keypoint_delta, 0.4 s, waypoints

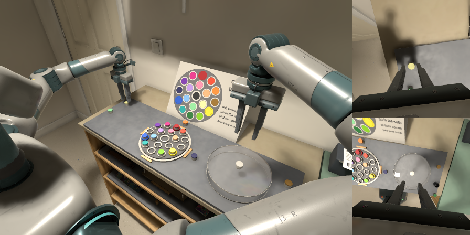R 218 416 467, 0 100 0, 81 0 -58, 44. L -303 605 981, 0 100 0, 81 0 -58, 40. Base. Camera 664, -1 61 80, 100 1 0

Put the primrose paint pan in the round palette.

R500500500 L501522500500499500500499500 B500500500
